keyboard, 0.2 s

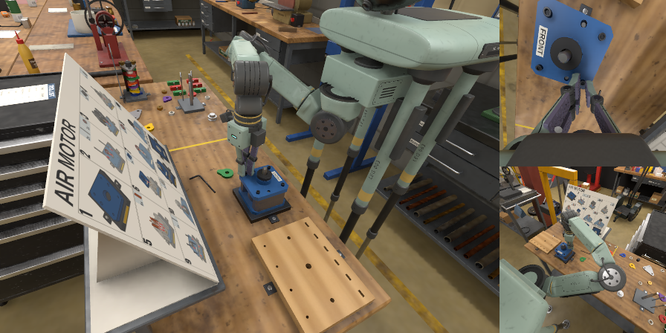R 16 444 524, 0 100 0, -68 0 -73, 8. Base. Camera 524, 4 64 77, 100 -7 0

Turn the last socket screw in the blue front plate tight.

> d1 w1 e18 x2
